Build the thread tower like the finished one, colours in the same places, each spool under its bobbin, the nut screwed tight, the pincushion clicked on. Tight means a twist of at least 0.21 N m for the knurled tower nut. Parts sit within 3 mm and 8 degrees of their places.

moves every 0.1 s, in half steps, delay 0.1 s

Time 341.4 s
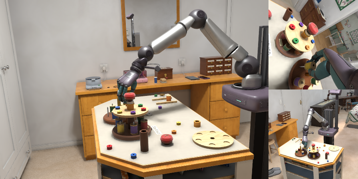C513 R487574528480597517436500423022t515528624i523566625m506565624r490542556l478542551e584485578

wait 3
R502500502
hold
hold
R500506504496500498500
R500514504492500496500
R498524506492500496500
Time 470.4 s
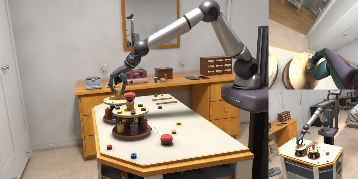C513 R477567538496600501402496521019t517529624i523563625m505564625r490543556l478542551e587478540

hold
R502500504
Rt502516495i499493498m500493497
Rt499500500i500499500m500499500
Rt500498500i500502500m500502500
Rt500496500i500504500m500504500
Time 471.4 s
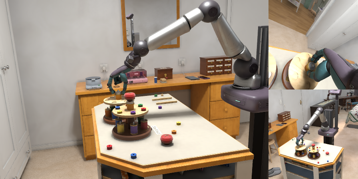C513 R477567539496600501403496523039t517519624i523573625m505573625r490541558l478541553e587479540

Rt499501500r500500502l501498504
Rr500500502
Rr500500502l501499503
Rr500500502
Rr500500502l500500502
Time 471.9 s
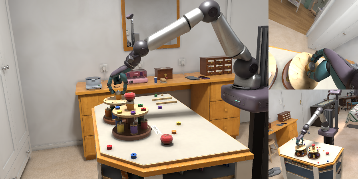C513 R477567539496600501403496523038t515520624i524573625m506573625r490541563l479539558e587479540

Rr500500502
R502498502500496500500r500500502
R502500502500468500500
R502500502500436500500
R502498504498412500500t500503500i500499500m500499500e481508666
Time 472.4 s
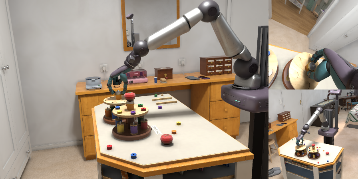C513 R477567538496600501401496513038t515520624i524573625m506573625r490541565l478539560e587478542

R500492504498402500500t500507499i500497500m500497500r500500499l501500498
R500488504498406502500t500502500i500499500m500499500r500500501l501500500
R500486502496434504500t500505499i500497500m500497500r500500499l501500499
R500490502496464504500t499499500i500500501m500499500r500500501l500500501
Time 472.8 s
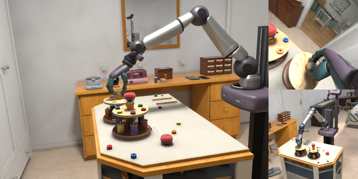C513 R477567539497600499408497460032t516524624i524571625m506571625r490541565l479539559e583482568

Ri500500501
Ri500495500m500496501
Rm500496500
Rm500495500
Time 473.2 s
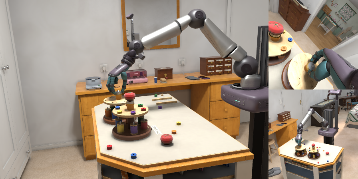C513 R477566539496600498413495452030t515523624i524568626m506568626r490541566l479539560e582485576

Rt501505499i500497499m500499499l500500499
Rt500504500i500499500m500499500l501500500
hold
Rt500501500i499498500m500499500
Rt500504499i499496499m500497499r500500497l500500498
Rt500503499i500497499m500498499
Rt500505499i500496499m500497499r500500497l500500497
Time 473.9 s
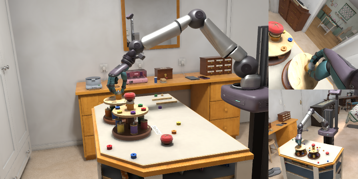C513 R477566539496600497413495452024t515525624i523564625m506565625r490541564l479539559e582485576

Rt501507499r500500497l501500497
Rt501508499i499496499m500497499r500500497
Rr500500497l501501498
Rm500496499r500500497l500500498
Rl500500498
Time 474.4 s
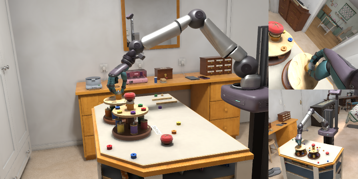C513 R477566539496600497413495452023t515526624i524564625m506564625r490540561l479539555e582485576

R502500500500518500500t501513497i499492498m500494498r500501498l500501498
R502502500500544498500t502521494i499489497m500490497
R502500500500550500500l500501499
Rt503523493i498489497m499488496r499501499l500501499
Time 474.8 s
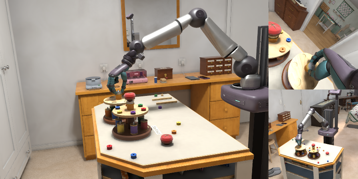C513 R477566539496600498408496460021t514527624i524562625m507564625r490541558l479540553e583483572

Rt506526491i497488496m499486494
R502500502502506500500t508529489i497487495m499485493r500501499l500501499
Rt509530489i497486495m499484493r500501499
hold
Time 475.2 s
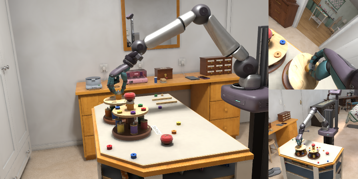C513 R477566539496600498404495474020t511527624i524561625m507564625r490542557l478542552e584480565

R502500504500500500500
hold
Rt510530489r500501499
hold
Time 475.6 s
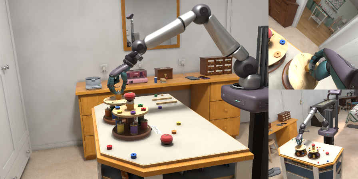C513 R477566539496600499404496474020t512528624i524561625m506564625r490543556l478542551e584480565

R502500502500506500500
R502502502500528500500
R502500502500544500500
R502500502500540500500
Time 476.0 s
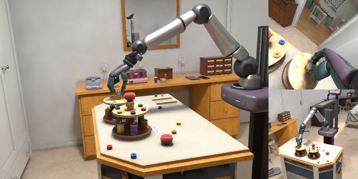C513 R477566539496600499403496478020t512528624i524562625m506563625r490543556l478542551e584479563

Rt511530488i497485494
hold
hold
Rt513530488
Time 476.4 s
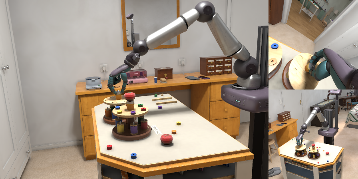C513 R477566539496600499400496494019t511528624i525561625m506564625r490543556l478542551e586478554

hold
R502500502500516500500
R502500502500538500500
R502498502500544500500
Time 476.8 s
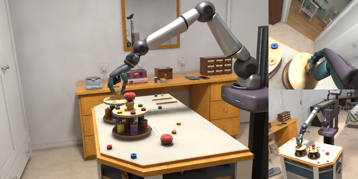C513 R477566539496600499400496496019t513528624i525561625m506563625r490543556l478542551e586478553

hold
hold
hold
R500500502502504500500t512530488
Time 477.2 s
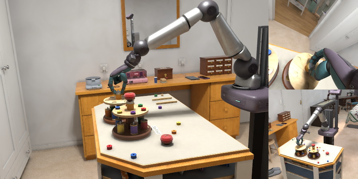C513 R477566539496600500401496514019t513528624i525561625m506564625r490543556l478542551e587478544

hold
hold
hold
R502500504500526500500
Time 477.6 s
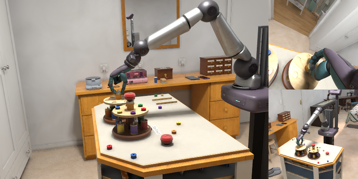C513 R477567539496600501401496515019t513528624i525561625m506564625r490543556l478542551e587478543

R502500504500544500500
R502498502500542502500t513530488i496484494
R502498502500526502500
hold
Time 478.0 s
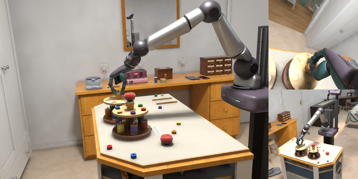C513 R477567539496600501405496531019t514528624i525561625m506564625r490543556l478542551e587480536

hold
hold
R500500504500526500500
R500498504500546500500
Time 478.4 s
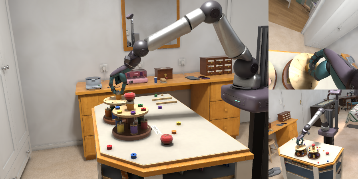C513 R477567539495600501406495535019t514528624i526561625m506564625r490543556l478542551e587480534

R500498502500544500500t514531487
hold
Rt513533487i495483494m499480492
Rt492521492i496487496m500482493
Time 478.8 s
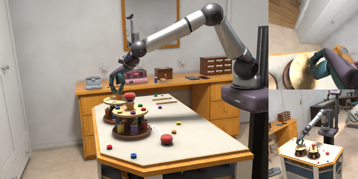C513 R476567538496600502415495553008t527538621i525558624m506564625r490543556l478542551e586483527

Rt490507498i497488496
Rt490503500i498488496m500489495
Rt491499501i499491497m499491496r500500501
Rt489488505i500501499m499500499r500499502l500500502
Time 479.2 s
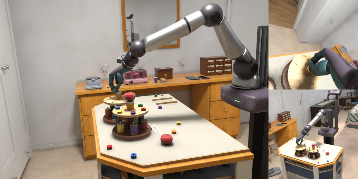C513 R475566539495600502417495555000t528551617i523557625m507558625r490543556l478542551e586483527

Rt490474507i501512500m500511500r500499505l501497505
Rt489469507i501515500m500514500r500498505l501497507
Rt487465507i500513500m500513500r500499504
Rt487468504i500506500m500506500l500500504
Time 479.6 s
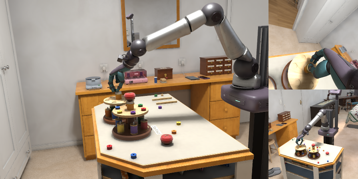C513 R476565539495600502417495555017t522538620i524570625m506570625r490541561l479539557e586483527

Rt488471503r500500502l500500502
Rt490474502r500500502
R512502502t496493502m500499500r500499503
R516480502t499508500i499495500m500495499r500499501l500500499
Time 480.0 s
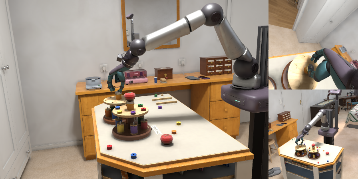C513 R476566539496600502417496555042t512516624i524573625m506574625r490541564l479539560e586483527

R526456514500500500500t505533493i498490498m500490497r500500498l501500497
R555474537500504500500t502502500i500498500m500498500r500500501l501500500
R583506558500506498500l500500501
R597530566498506498500m500504502
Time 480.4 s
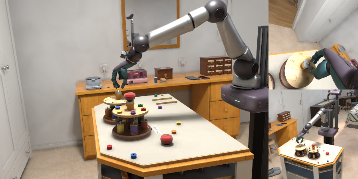C513 R482561542496600502417496556020t515533622i523568624m506568624r490540565l479539558e590480528

R599544570498506498500t500495501
R599550568498506498500
R599554568498508498500
R599554566498508498500
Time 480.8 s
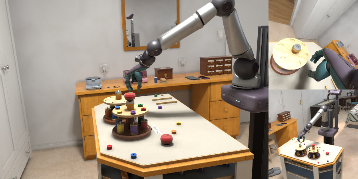C513 R499569554497600502419497559032t515523624i524570625m506571625r490540566l478539559e599473531

R597556566498508498500
R597556566500506498500
R595560566500506498500
R595560564498506498500
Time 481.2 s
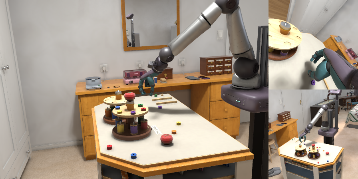C513 R515579565498600501422498562032t515523624i524570625m506571625r490540566l478539559e604470531

R585560558498506498500
R571556549498506498500
R549542535
R528524519
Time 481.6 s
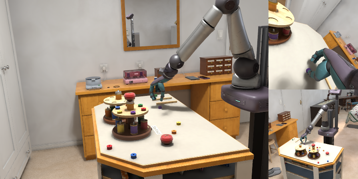C513 R529589574499600500424500565032t515523624i524570625m506571625r490540566l478539559e604471530

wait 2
R502500502
hold
R502502502
R502518502
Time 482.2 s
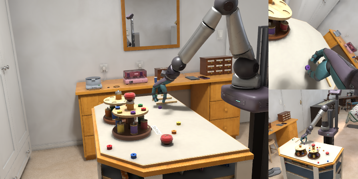C513 R531591576499600500424500566032t515523624i524570625m506571625r490540566l478539559e602472530

R502534502
R502542502
R502536502
R502524502
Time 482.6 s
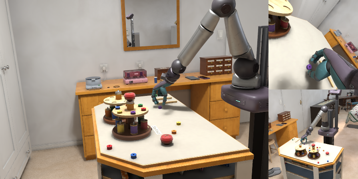C513 R531596576500600500424500565032t515523624i524570625m506571625r490540566l478539559e598475527

R502516502
hold
hold
hold
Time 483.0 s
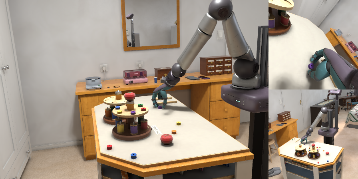C513 R531599576500600500424500566032t515523624i524570625m506571625r490540566l478539559e595478526

Rt500506500i500495500m500494500
Rt501502500i500499500m500499500
Rt501506499i499498500m500498499r500500498l501500499
Rt500504500i500496500m500495500r499500500l501500500
Ri500496500m500496500r500500501
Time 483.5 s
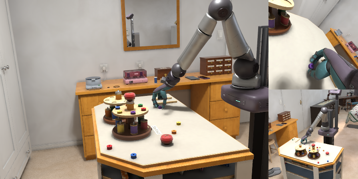C513 R531599576500600500424500566026t515527624i524568625m506568625r490540565l479539559e595478525

Rt500502500i500496500m500496500r500500501l500500501
Rt500503500i500496500m500495500
Rt500503500i500496500
Rt500499500i500501500m500501500
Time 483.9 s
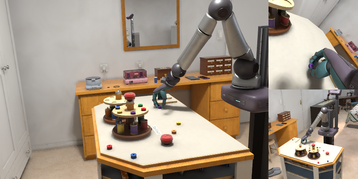C513 R531599576500600500424500566017t515531624i524563625m506563625r490540566l479539560e595478525

Rt500504499i500500499m500500499r500500499l500500499
R500496500t500505498r500500497l501500497
R496476496t500506499i500497500m500497499
R488454490t500504499r500500497l501500497
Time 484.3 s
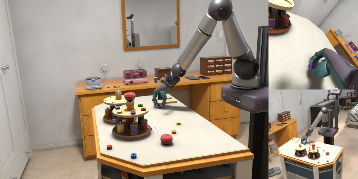C513 R531599576500600500424500566016t515532624i524562625m506563625r490540565l479539559e595478525

R470434473500502500500r500500497l500500498
R453424459t500504499i499497499m500496499l500501498e546468523
R435424445500504500500r500501498e532478519
R425430439t501505499m500497499l500501499
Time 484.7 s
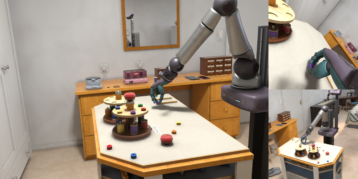C513 R527590572500600500425500566015t515532624i524561625m506562625r490540561l479539555e602473528

R421438435500504500500
R419444431500504500500r500501499l500501499
R419448429500504500500
R417450428
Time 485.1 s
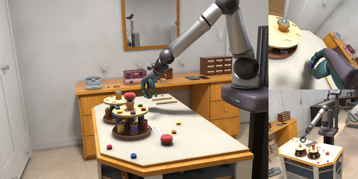C513 R513579561500600500426500568015t515532624i524561625m506562625r490541560l479540554e603472529

R417454428500504500500
R417462430
R429482439500504502500
R445500451
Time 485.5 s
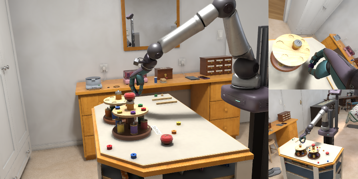C513 R499571548500600500428500570015t516532624i524561625m506562625r490542559l479541554e598476526

R469506471
R484504488
R496500500498500500500
hold
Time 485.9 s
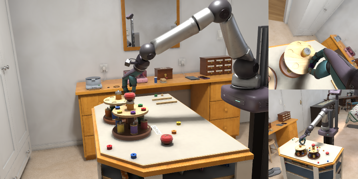C513 R491571542499600500429499570015t516532624i524561625m506562625r490542559l479541554e593480523

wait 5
R502498504
hold
hold
R502504502
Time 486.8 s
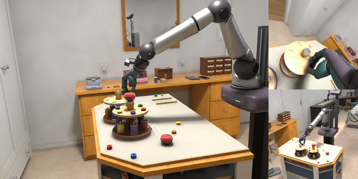C513 R491571542500600500429500570015t516532624i524561625m506562625r490542559l479541554e593480523

R504508500500500498500
R504512500
R502510500t499505498
R502506502
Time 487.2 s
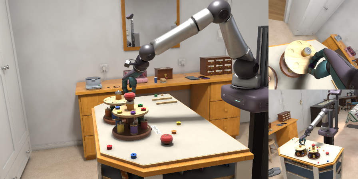C513 R491573542501600500429501570015t516532624i524561625m506562625r490542559l479541554e592481523

hold
hold
R502500502
hold
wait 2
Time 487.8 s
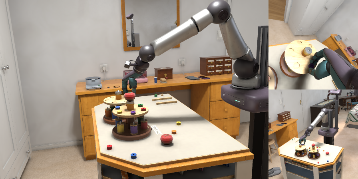C513 R491573542501600500429501570015t515532624i523561625m506562625r490542559l479541554e592481523

Rt501504500i500499500
Rt500501500m500499500
Rt500499500i500501500m500501500
Rt500497500i500503500m500503500
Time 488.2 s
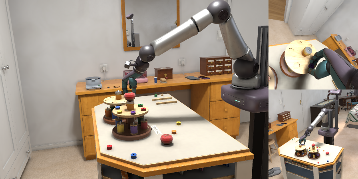C513 R491573542501600500429501570016t515531624i524561625m506562625r490542559l479541554e592481523

Rt500496500i500505500m500505500
hold
Ri500504500m500503500r500500502l500499502
Rt500499500m500502500l500498503
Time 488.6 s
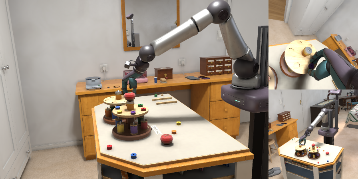C513 R491573542501600500429501570024t515527624i524566625m506567625r490542559l479541554e592481523

R502494502t500497500i500504500m500503500
R502474500r500500502l501499503
R502448492500498500500m500502500
R503424468500492500500r499500502
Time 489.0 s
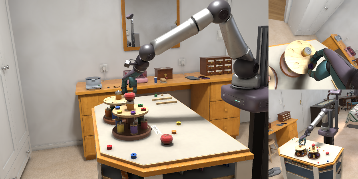C513 R491571541501600500429501570030t514524624i524570625m506570625r490542562l479539558e592481523

R503414442500484500500r499500502l500500501
R504420414500476500500l500500501
R506436398500472500500
R506454386500470500500r500499501
